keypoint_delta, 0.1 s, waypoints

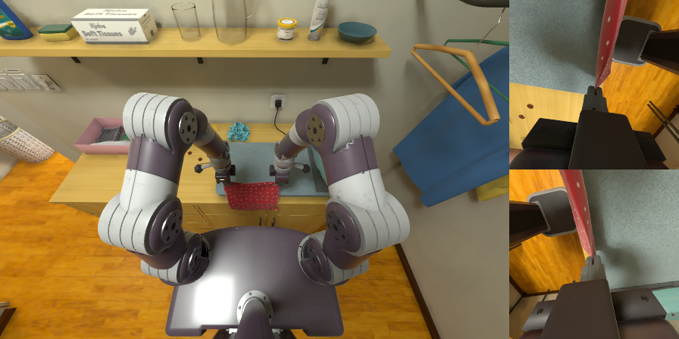R 105 656 354, 0 100 0, 0 0 100, 3. L -120 655 354, 0 100 -1, 0 -1 -100, 2. Base. Head 0 57. Camera 1678, 0 84 54, 100 0 0

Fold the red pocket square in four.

R501523544499501514499500505 L500523548500501498500500507 B501500500 E500499
